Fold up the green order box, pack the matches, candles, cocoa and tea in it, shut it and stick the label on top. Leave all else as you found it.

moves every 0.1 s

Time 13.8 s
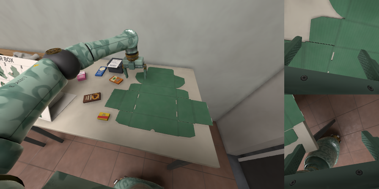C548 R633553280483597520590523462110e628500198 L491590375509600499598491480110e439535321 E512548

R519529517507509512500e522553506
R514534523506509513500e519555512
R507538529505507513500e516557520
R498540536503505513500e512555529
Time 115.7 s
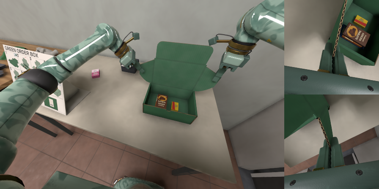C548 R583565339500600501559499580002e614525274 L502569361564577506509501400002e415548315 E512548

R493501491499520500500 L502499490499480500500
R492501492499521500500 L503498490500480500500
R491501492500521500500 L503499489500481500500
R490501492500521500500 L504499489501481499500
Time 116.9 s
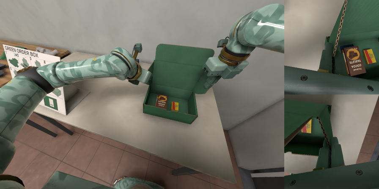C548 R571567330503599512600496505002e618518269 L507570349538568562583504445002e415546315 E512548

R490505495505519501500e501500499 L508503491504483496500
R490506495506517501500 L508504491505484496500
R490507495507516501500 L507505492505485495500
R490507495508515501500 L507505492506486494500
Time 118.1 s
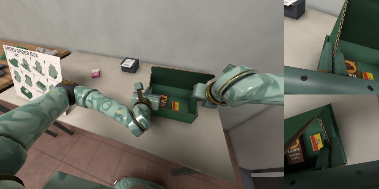C548 R563578322516582555595503468002e622522265 L510580340523526594597497477003e431561315 E512548

R500503498
L500500498
L500500499499501500500
L500500499
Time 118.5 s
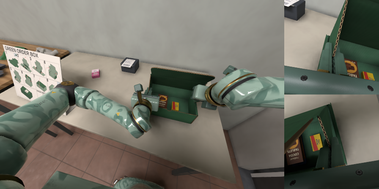C548 R563578322516581556595503469002e622522265 L510580340523525594597498477002e431562315 E512548

hold
R500501500499500500528
hold
hold
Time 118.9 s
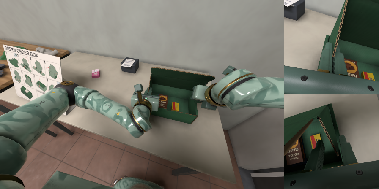C548 R563578322515582556595503469030e622523265 L510580340523525594597498477002e431562315 E512548

hold
R500496498
R500485492498498499500
R501473485495496499494
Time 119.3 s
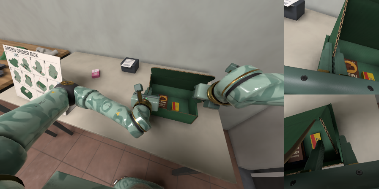C548 R563574320515583554596502471030e622521264 L510580340523526594597498477002e431562315 E512548

R511466480492495500500
R522463481489496502487
R525460492487498503500
R520458506486499504488
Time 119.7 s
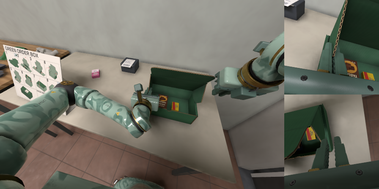C548 R572558315511591541597500475000e627513254 L510580340523526594597498477002e431562315 E512548

R508458519487500503500
R494460525490500503500
R474471524492500502500
R459482520494500501500
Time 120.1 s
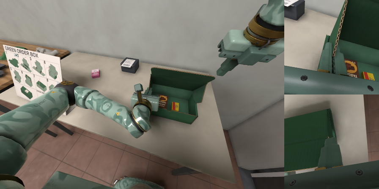C548 R566544325507596527597500475000e619504260 L510580340523526594597498477002e431562315 E512548

R450492516496500501500
R447497512498500501500
R446502503
R449506495
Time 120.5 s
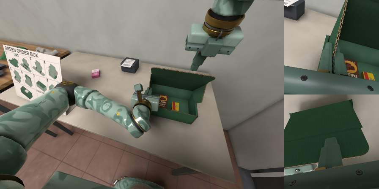C548 R544544328507597524597500475000e602497273 L510580340523526594597498477002e431562315 E512548

R463508490502500500500
R478511488505500499500e492501506
R488515486507500499500
R493520485508500499500
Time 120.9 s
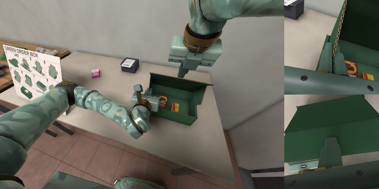C548 R535549323508595531597500474000e597496276 L510581340524525594597496476002e431562315 E512548

R496526487508500498500
R498530491508500498500
R501531498508500498500
R503530504507500498500
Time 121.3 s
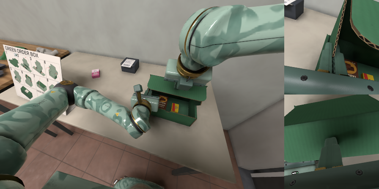C548 R534560321511590543597501475000e598499277 L510581340524526594597497476002e431562315 E512548

R504525508506500498500
R504519509505500498500
R503514508
R503512506
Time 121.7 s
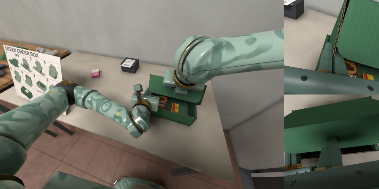C548 R535567324513586549597500475000e598503280 L510581340524526594597497476002e431562315 E512548

R502508504
R502503501
R500497496
R499492492498500500500
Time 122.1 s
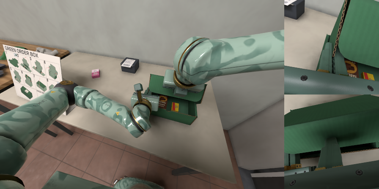C548 R535567323513587548597500475000e598504280 L510581340523526594597497477002e431562315 E512548

R499493494
R500497498
hold
hold
L500499499501500500524
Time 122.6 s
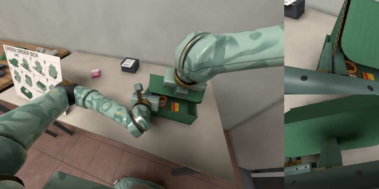C548 R535565322513587547597500475000e597502279 L510581340523527594597497477002e431562315 E512548

hold
hold
hold
L498500492500496499500
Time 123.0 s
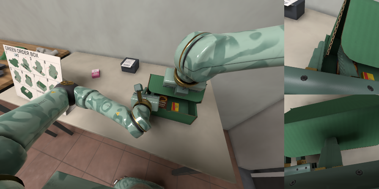C548 R535565322513587547597500475000e597502279 L510580340523526594597497477026e431562315 E512548

L494499479500490499500e515546479
L487498475500485500495e518566464
L476498482500482500500e514566455
L467499497498483501493e501547461
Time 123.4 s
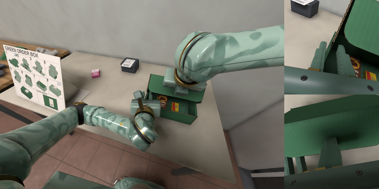C548 R535565323513587547597500475000e597502279 L505580332506526596600496495021e437584303 E512548

L462500513495488502500e486524476
L466499525492496502500e473501495
L477499530488505502500
L485497529486510501496
